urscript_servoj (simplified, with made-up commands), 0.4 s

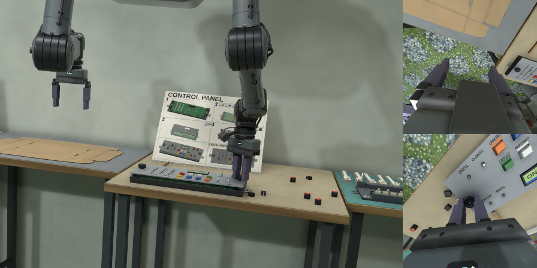R joints -44 3 10 109 -20 -64 50, 140 -295 50, 0 0 -100, 60 80 0, 23. L joints -30 -5 10 130 5 -100 -16, 254 300 216, 0 0 -100, 0 -100 0, 94. Torso joints 657. Base. Camera -1247 -235 401, 99 5 -16, 7 -99 8
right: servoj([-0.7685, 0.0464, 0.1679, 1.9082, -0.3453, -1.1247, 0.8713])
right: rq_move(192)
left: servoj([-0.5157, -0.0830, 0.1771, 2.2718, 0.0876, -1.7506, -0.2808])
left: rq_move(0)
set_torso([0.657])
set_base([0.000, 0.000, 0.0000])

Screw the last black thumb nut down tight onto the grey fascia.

right: servoj([-0.7679, 0.0140, 0.1806, 1.9134, -0.3171, -1.1324, 0.9022])
right: rq_move(152)
left: servoj([-0.5144, -0.0830, 0.1775, 2.2714, 0.0876, -1.7516, -0.2812])
set_base([0.000, 0.000, -0.0003])
